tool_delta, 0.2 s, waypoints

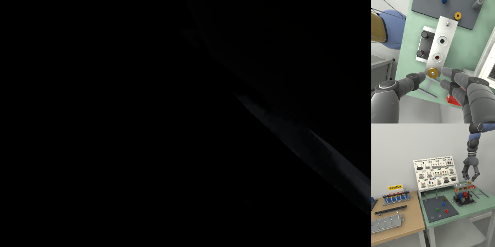R -26 394 437, -1 100 0, 82 1 58, 32, tips 0 -28 176, 15 27 178, -15 26 178. Camera 1435, -1 53 85, 100 2 0

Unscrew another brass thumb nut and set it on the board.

R500500517500500499491t500505500i500496500m500495500
